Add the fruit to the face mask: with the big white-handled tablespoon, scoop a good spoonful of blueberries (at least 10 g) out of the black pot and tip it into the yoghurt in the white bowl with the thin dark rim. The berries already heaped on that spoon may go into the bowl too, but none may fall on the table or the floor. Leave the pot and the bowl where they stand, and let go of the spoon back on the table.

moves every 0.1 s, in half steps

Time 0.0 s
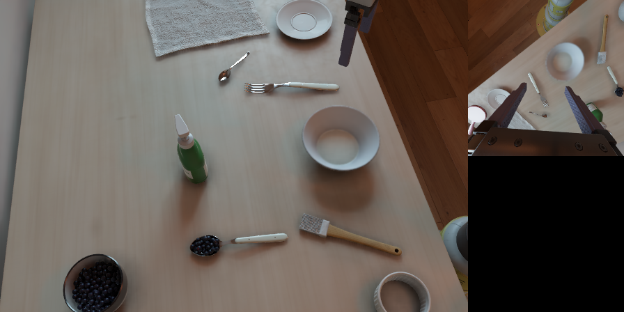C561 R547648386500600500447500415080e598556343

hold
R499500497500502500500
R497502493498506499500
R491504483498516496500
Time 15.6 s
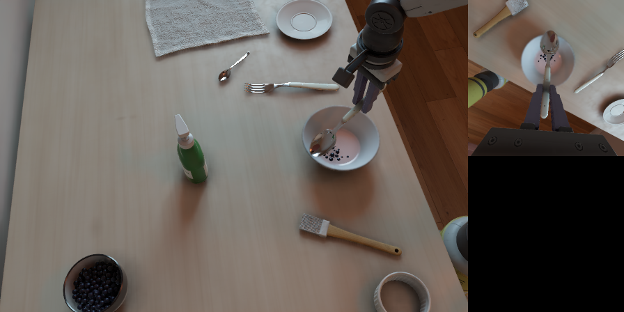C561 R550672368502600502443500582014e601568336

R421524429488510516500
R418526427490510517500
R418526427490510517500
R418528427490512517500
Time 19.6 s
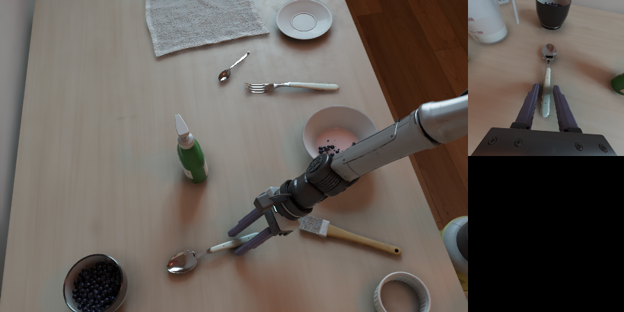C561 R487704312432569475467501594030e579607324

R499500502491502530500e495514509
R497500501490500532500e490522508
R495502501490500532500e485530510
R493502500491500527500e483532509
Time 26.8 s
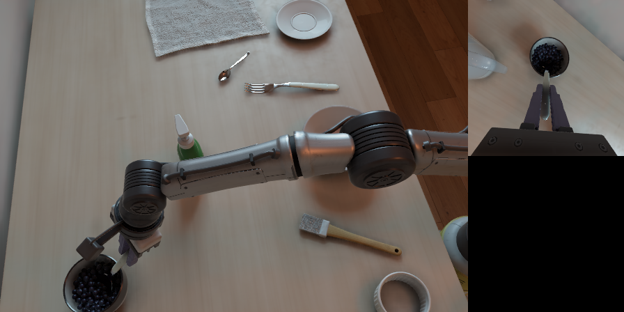C561 R442680300464593489442487580014e537614313

R498516499479520497500
R498516499478518498500
R499516497481512505500
R499514497483508513500
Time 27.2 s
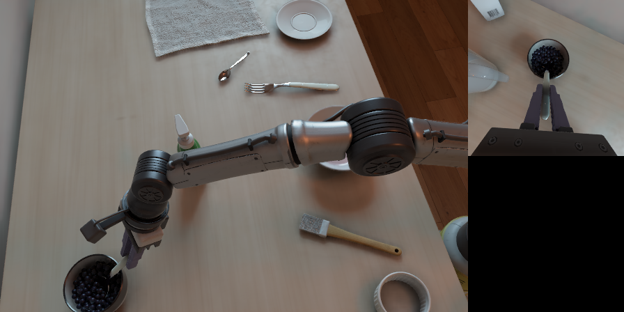C561 R441683300459589478451499587014e537612316

R500512500486504520500
R500508500487500522500
R500504500487500522500
R503502502487500525500
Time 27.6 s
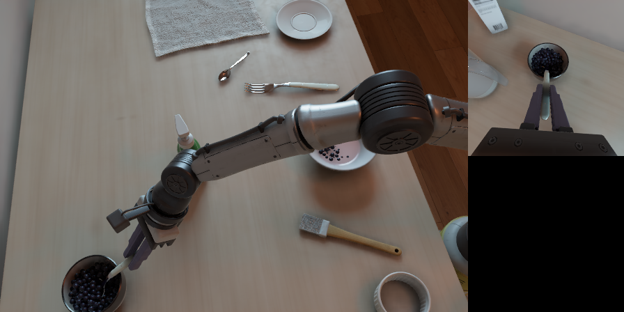C561 R442686300445578470452501588014e540604319

R505502503488500523500
R505504503489500522500
R505504503489498522500
R506506506488500523500e511512513
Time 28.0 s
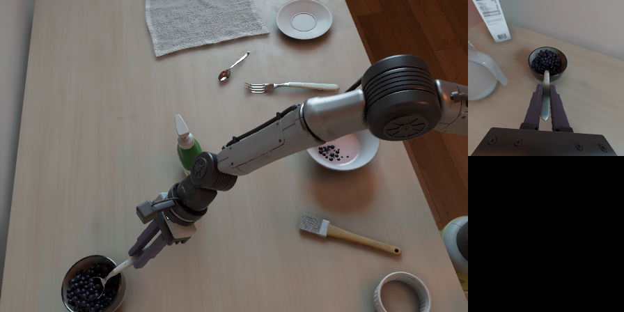C561 R443687301433565464452500588014e542601322

R507504504486500524500e515522514
R508506502485500526500e515530514
R507508504486500527500
R504506505486500527500
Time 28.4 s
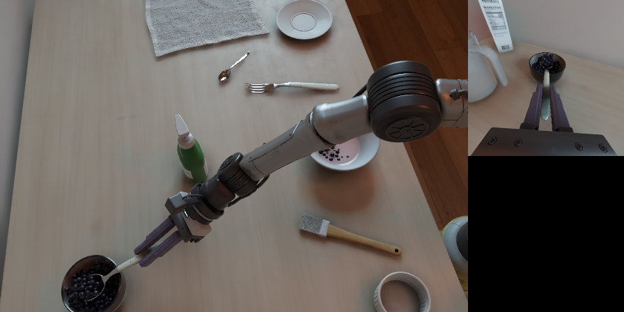C561 R445689302422547458452500588014e545607325

R503502502486500527500
R503500502488500523500
R501496503490500520500
R502496501493500512500
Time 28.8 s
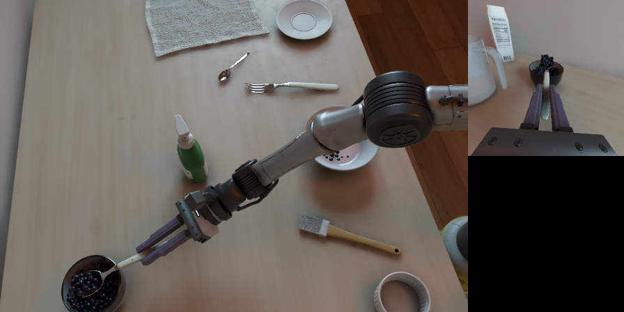C561 R446688303416530455452500588014e546614327

R500498500496500507500
hold
hold
hold
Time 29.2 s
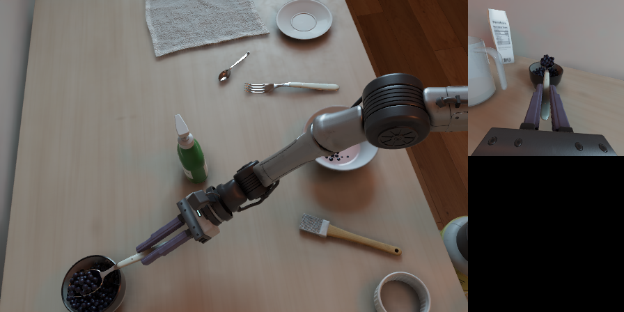C561 R446688303415528454452500588014e546615327

hold
hold
hold
R500500500502500501500
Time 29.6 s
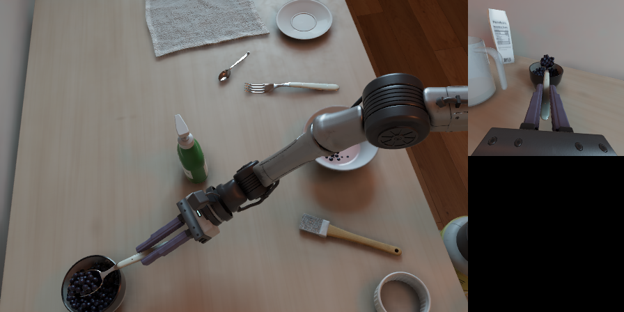C561 R446688302415528454452500588014e546615327

R500500500505500503500
R500500500512502507500
R500498500517504510500
R500500500520504510500
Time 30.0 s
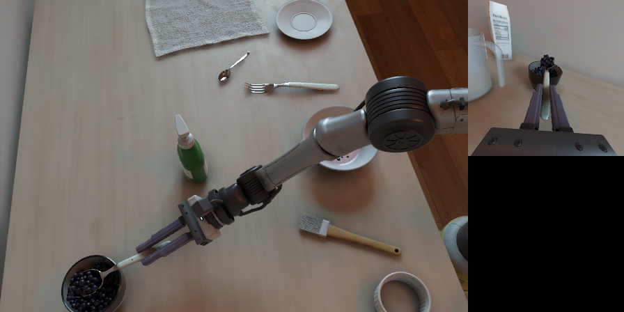C561 R446688302413527459454488588014e546615326

R500500500520502510500
hold
R500500500497500501500
R500498500489500496500
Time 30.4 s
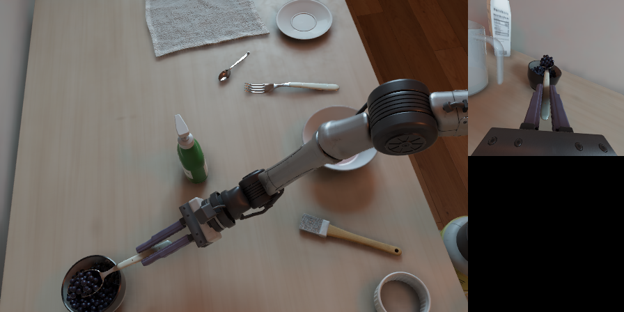C561 R446688302412527460455483588014e547615325

R500500500486498492500
R500500500490498494500
R502502501493498496500
hold
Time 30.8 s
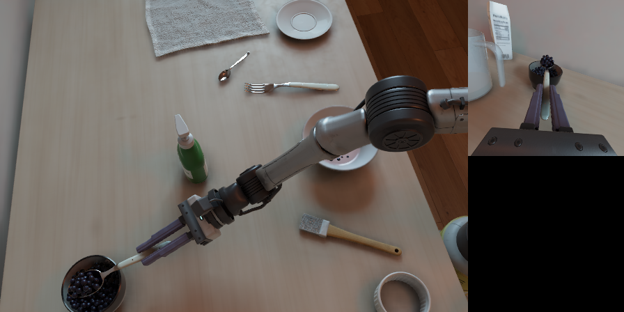C561 R446688302414528457453491588014e546615326

hold
hold
hold
hold
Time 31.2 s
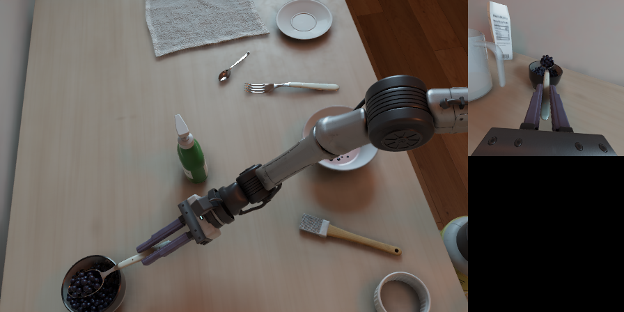C561 R446688302414528457453491588014e546615326

hold
R503498502
R513496510
R521496515
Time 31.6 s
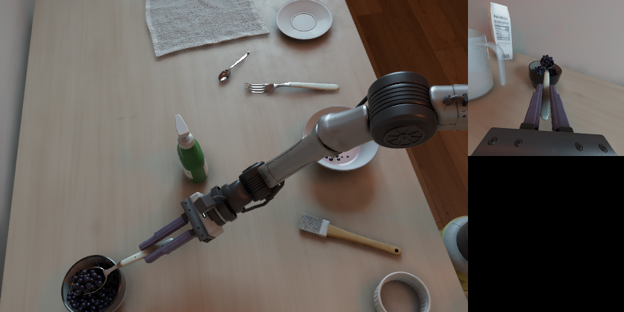C561 R447688303414528457453491588014e547614327

R533494522500498500500
R545492529498498499500
R557490537498496499500
R566492542
